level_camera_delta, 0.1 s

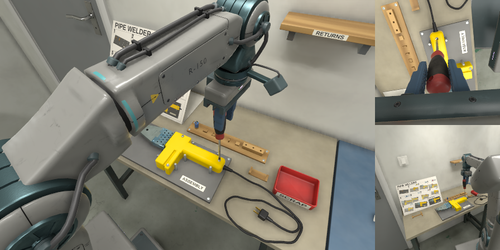R 75 346 327, 0 100 1, -62 0 -78, 32. Camera 567, -2 74 67, 100 3 0

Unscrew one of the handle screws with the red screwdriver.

R500503498499437501491
